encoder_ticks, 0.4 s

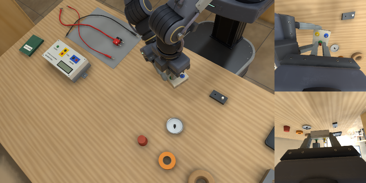R joints -2 69 39 79 -27 24 -45, 541 189 886, 13 74 -66, -99 17 0, 60. L joints -10 42 -10 77 -15 63 4, 560 205 915, -1 0 -100, 9 100 0, 15. Torso joints 483. Camera 800 460 1519, -18 -43 -89, -73 66 -17
2020,2828,2490,2944,1745,2322,1536,60,1932,2530,1930,2922,1879,2767,2099,15,483

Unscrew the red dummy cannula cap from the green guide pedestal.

2023,2827,2493,2946,1746,2320,1534,50,2008,2525,2056,2924,1784,2783,1586,15,483
